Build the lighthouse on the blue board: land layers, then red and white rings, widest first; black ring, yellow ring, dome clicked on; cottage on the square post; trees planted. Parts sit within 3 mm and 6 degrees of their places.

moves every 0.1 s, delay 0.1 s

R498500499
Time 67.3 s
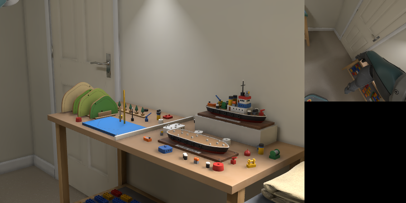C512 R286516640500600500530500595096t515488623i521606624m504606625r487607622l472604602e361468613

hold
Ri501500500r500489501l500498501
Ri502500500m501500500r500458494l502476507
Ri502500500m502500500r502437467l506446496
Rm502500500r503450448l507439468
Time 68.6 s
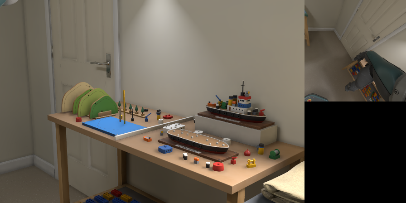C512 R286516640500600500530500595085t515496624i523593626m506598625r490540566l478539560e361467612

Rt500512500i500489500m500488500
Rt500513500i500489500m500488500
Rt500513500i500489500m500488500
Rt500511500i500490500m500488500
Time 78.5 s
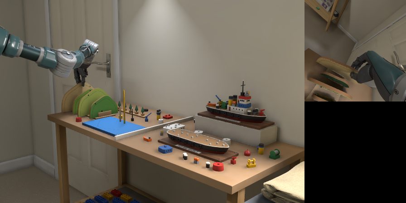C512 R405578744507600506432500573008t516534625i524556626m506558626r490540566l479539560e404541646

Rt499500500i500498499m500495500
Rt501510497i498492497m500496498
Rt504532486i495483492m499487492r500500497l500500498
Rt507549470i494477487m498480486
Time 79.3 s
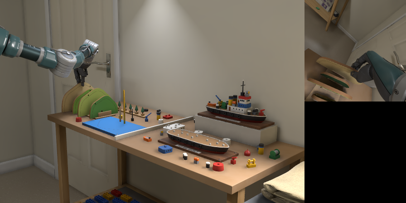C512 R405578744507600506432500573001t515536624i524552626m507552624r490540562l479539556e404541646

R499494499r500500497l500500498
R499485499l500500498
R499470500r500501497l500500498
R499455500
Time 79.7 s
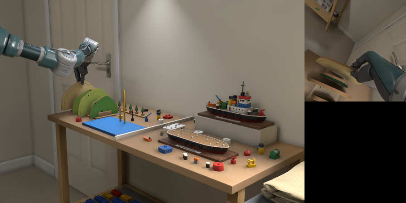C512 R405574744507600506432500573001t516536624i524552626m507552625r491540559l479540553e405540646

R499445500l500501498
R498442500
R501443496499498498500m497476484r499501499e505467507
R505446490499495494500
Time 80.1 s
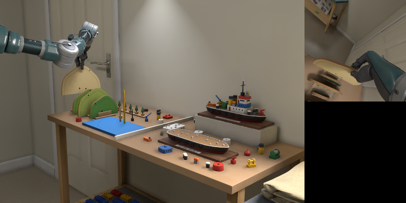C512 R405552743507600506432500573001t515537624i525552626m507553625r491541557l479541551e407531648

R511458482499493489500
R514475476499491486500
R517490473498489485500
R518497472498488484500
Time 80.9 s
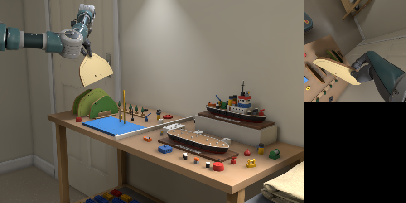C512 R420538724543590510421532552001t515537624i525552626m507553625r490542556l478541551e415519638

R517500472499489484500
R518501472499488484500
R517501471498488484500
R517501471498489484500e507498469
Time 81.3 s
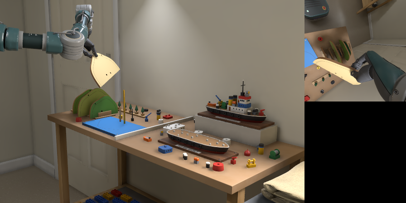C512 R429538713560578518423551539001t515537624i525552626m507553625r490542556l478541551e419520627

R517501472499489484500e506498467
R518501472499489484500e505498465
R519501471498489484500
R519501471498489484500
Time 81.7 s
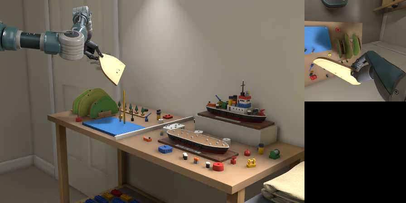C512 R438538702573562528432568526001t515537624i525552626m507553625r490542556l478541551e422519613

R518501471499489483500
R517502471499489483500
R515504470499489484500
R512506469498489484500
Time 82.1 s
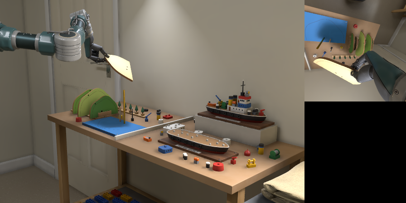C512 R446539690581544539447583516001t515537624i525552626m507553625r490542556l478541551e423519597

R509510468498489484500
R506512467499489484500
R502516465499489484500
R497519464499489483500
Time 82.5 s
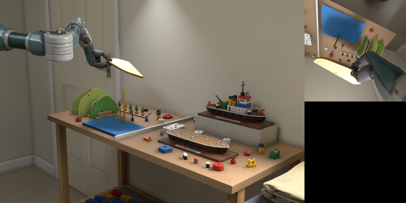C512 R451543678581526552465593507001t515537624i525552626m507553625r490542556l478541551e419518578

R494522463499489483500
R492523462499489484500
R491524462499489484500t510551465i490470483r500501499l500501500
R490525462499488484500
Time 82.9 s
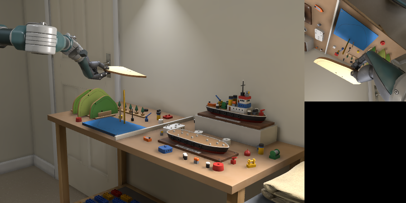C512 R449551663577508564487599502001t515537624i525552626m507553625r490542556l478541551e410511557

R490524465498489485500
R491522470498491487500
R494520480499493491500
R497517491
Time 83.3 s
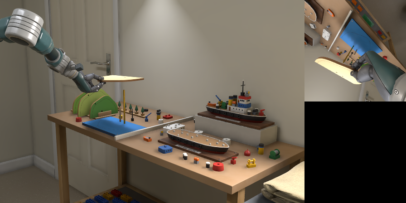C512 R446561650567495574507600500001t516536624i525552626m507553625r490543556l478542551e401501546

R498512498
R499505501
hold
hold
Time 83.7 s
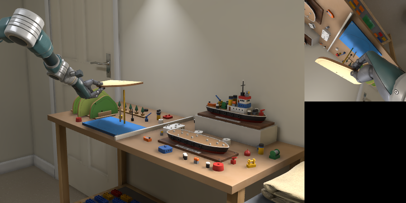C512 R445565648566494575508600500001t516536624i525552626m507553625r490543556l478542551e401502546

hold
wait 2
R498499500501500499500
hold
hold
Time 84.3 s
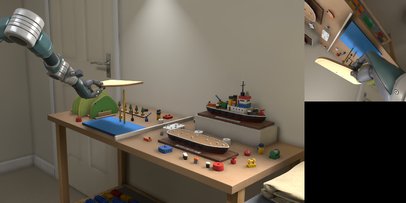C512 R445565648566494575509600501001t516536624i525552626m507553625r490543556l478542551e401502546

hold
R499503501501500502500
R499508502502499505500
R499510502502499506500
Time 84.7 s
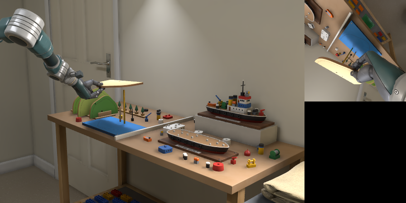C512 R445566649566494575507600502001t516536624i525552626m507553625r490543556l478542551e401502546

R499508501502499505500
R499504501
R499501500
hold
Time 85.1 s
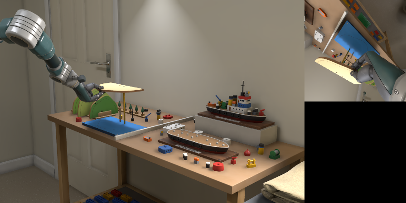C512 R445570649565497576500600504001t516536624i525552626m507553625r490543556l478542551e402502547

hold
hold
R498501500
R498504500
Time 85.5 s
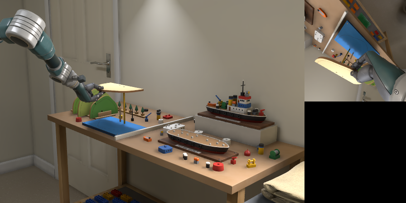C512 R445570649565497576500600504001t516536624i525552626m507553625r490543556l478542551e402502547

R499506500500499500500
R499507500500499501500
R499506500499500502500
R498504500499500502500
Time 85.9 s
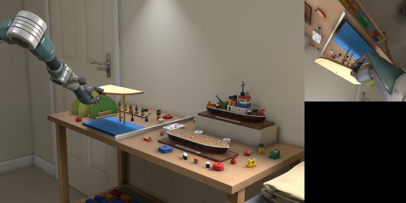C512 R445573649565498576499600503001t516536624i525552626m507553625r490543556l478542551e403503547

hold
R499499500500500500500
hold
hold
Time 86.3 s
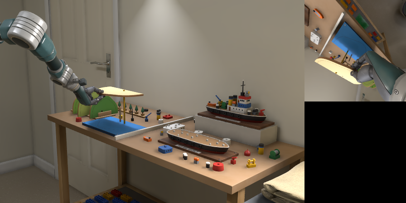C512 R445574649565500576497600502001t516536624i525552626m507553625r490543556l478542551e403504548

R499499500498500502500t507542477i492476488m498482489
R499499500495501504500t502516495i497492497m499493497
R500500500491501507500t500499500i500501500m500501500
R500502501488500510500
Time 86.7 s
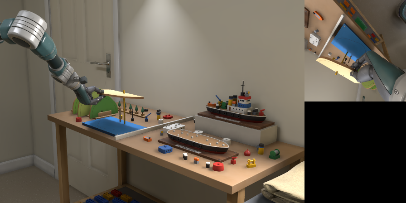C512 R446574649565507576493600497003t516535625i524553626m506553625r490543556l478542551e403503548

R500503502487500512500t500499499i500502500m500502500
R500505502486500513500t500499500i500502500m500502500
R501507503486500513500t500496500i500507500m500505500r500499501l500499501
R501509503486500513500t500491500i499513499m500511499r500499502l500500503
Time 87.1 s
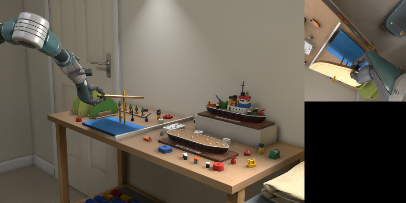C512 R446577649561532572477595478008t515533624i524555626m507557626r490543556l478542551e405504550

R501510504486500513500t500488500i499516499m500518499r500498506l501498505
R502511505485500513500t500492500m499515499r500499504l500499503
R503510506486500512500i500505500m499510499l501498505
R502510505488501511500m500502500r500500502
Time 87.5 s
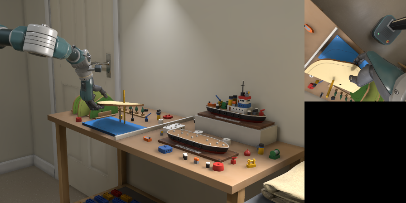C512 R447583651553557563461582459036t515522624i524572626m506575625r490541561l478540555e410512557

R501507503491501508500m500497501
R500504502494500505500m500495501r500500502l500500502e506505511
Rt500501500r500500502e503501506
Ri500498499r500500502
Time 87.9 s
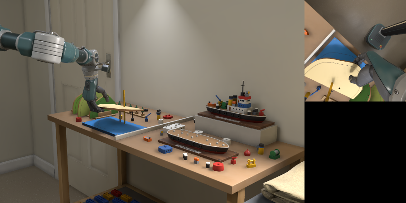C512 R448586652546569555452572450037t515522624i524573626m506574626r490541563l478539559e414519564

Rm500497500r500500502
R499499500i500497499r500500502
Rm501497499
Ri499495499
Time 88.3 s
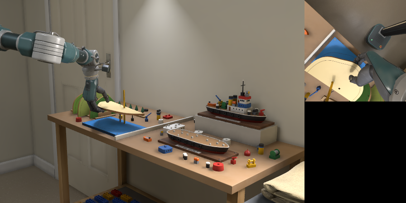C512 R448586652546569555452572450036t515522624i524574625m506572626r490541566l478539560e414519564

hold
Rm500499500
Ri500496500
R499502499
R500506498i500495500
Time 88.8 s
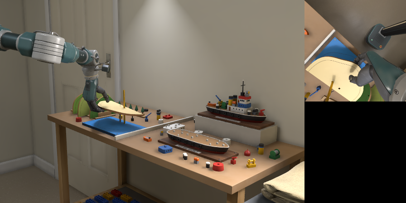C512 R448586652547569555452572450034t515522624i524572625m507571625r490541566l478539560e414519564

R500512498499500500500m499500500
R499519499
R498525500498500501500i500499500m500501500
R498527500498500502500i500501500
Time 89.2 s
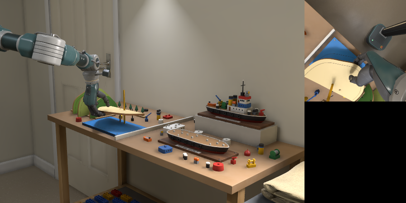C512 R448593651546570555452572449032t515522624i524568625m506571625r490541566l478539560e414520565

R498524500
R499518499i500502500
R498509500499500500500
Ri500501500
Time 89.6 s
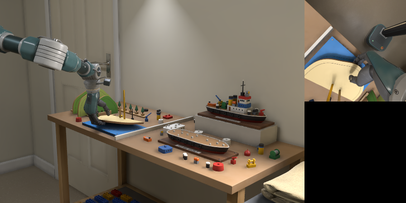C512 R448602651545571554451570448033t515523624i524570625m506571625r490541566l478539560e415524568

hold
hold
hold
hold
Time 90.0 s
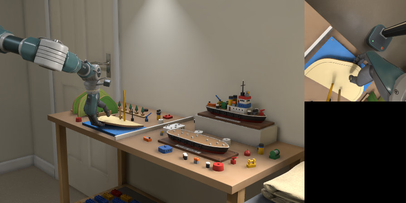C512 R448602651545572553451569447035t515523624i524572626m506572626r490541566l478539560e415525568

hold
R498500499i499498499
R497501498
R495502497m500499500
R494501495
